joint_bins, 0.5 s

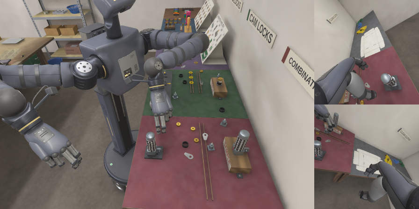R joints 64 124 -51 118 115 -60 -7, 330 -501 273, 0 0 -100, 100 10 0, 48, tips 15 15 124, 24 79 126, 6 79 125, -10 40 66, -21 39 59. L joints 99 0 -87 100 67 -74 63, 431 -181 206, 0 0 -100, -76 65 0, 75, tips 15 -2 124, 24 -91 126, 6 -91 125, -10 -40 66, -21 -39 60. Torso joints 685. Camera 754 -576 753, -47 58 -66, 80 60 -5

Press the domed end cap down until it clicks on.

128 128 127 128 128 128 128 129 128 128 128 128 128 128 128 128 128 128 128 128 128 128 128 131 145 135 119 141 131 100 199 128 128 128 128 128 128 128 128 128 128 128 128 128 128 128 128
